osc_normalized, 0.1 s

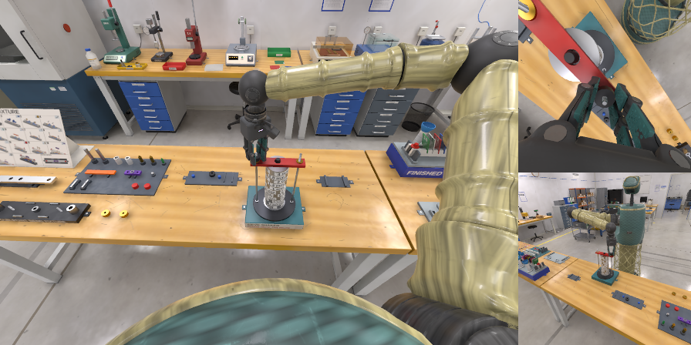R 639 -149 316, -1 0 -100, -27 96 0, 28. Base. Head -15 46. Camera 128 -22 781, 67 -18 -72, -26 -97 0

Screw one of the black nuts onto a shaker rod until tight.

[-0.002, 0.000, 0.000, 0.000, 0.000, -0.303, 0.73, 0.000, 0.000, 0.000, 0.000, 0.000]
